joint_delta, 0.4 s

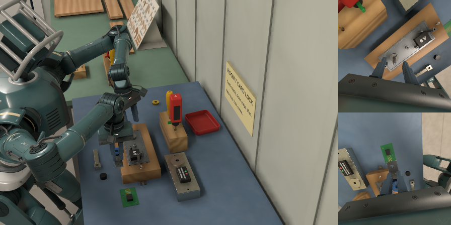R joints 119 50 -102 120 -69 89 -38, 368 -179 997, 0 0 -100, -96 -29 0, 13. L joints 107 34 -94 120 -83 82 -129, 380 68 964, 15 -9 -99, -58 -82 -1, 44. Torso joints 323. Base. Camera 621 -1318 1932, -6 83 -55, 100 5 -2

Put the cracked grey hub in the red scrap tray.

R500499501499501500501487 L492502496505490492503500 B500500500
